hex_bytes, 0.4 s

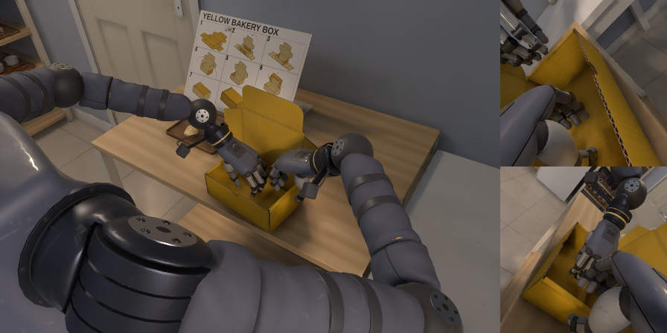R 56 622 618, -8 98 16, -76 -16 62, 38, tips 15 20 124, 21 73 125, 4 73 125, -12 74 121, -28 76 109. L -47 703 718, 8 99 9, -82 2 58, 38, tips 12 -22 124, 21 -76 125, 4 -74 125, -12 -75 121, -27 -78 109. Base. Camera 1500, -3 66 75, 100 5 0

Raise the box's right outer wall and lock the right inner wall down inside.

8607398B36C4817865994800800800800800800800800800800800800800800800800800800800800800955800800800800800800800800800800800800800800800800800800
